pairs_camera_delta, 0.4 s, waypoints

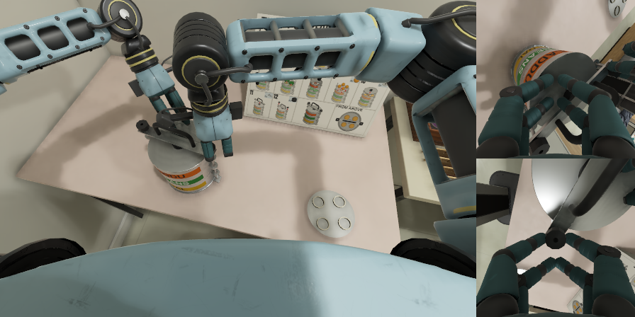R -45 -28 442, 0 46 89, -18 -88 45, 21, tips 19 -18 130, 19 19 131, -19 6 127, -19 -6 127. L -149 -89 495, 32 76 57, 51 37 -77, 4, tips 19 10 131, 19 -10 131, -19 -10 131, -19 10 131. Base. Head 0 63. Camera 576, 0 -45 -89

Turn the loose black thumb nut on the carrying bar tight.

R: position x=-6 y=+16 z=-9 rotation rx=+0.5 ry=+27.7 rz=+54.4 grip=-15 thumb thumb_x=+0 thumb_y=+13 thumb_z=-4 index index_x=+0 index_y=-20 index_z=-8 middle middle_x=+0 middle_y=-7 middle_z=-3 ring ring_x=+0 ring_y=+7 ring_z=-3 | L: position x=+0 y=+2 z=+3 rotation rx=-0.1 ry=-0.1 rz=+0.1 grip=+6 thumb thumb_x=+0 thumb_y=+0 thumb_z=+0 index index_x=+0 index_y=-7 index_z=+3 middle middle_x=+0 middle_y=-11 middle_z=+4 ring ring_x=+0 ring_y=+0 ring_z=+0 | base forward=+0 left=+0 turn_left=+0.0 | head pan=-0.1 tilt=-0.1
